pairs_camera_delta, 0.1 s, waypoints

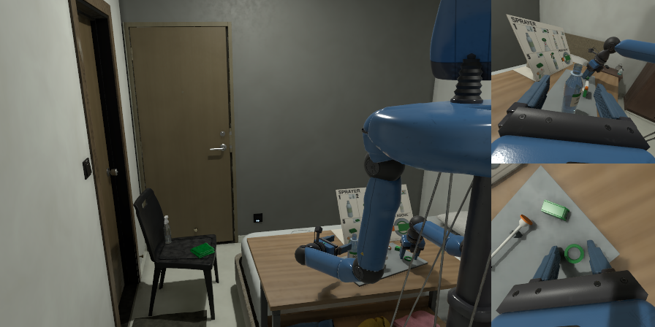R 791 449 1718, 7 80 60, 99 2 -14, 53. L 418 350 1562, 81 -10 57, 58 21 -79, 85. Base. Camera 1735, -2 -96 -27

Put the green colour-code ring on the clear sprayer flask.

R: position x=+1 y=+0 z=+0 rotation rx=-0.2 ry=-0.3 rz=-0.3 grip=-3 | L: position x=+0 y=-1 z=-1 rotation rx=-0.3 ry=-0.5 rz=+0.5 | base forward=+0 left=+0 turn_left=+0.0
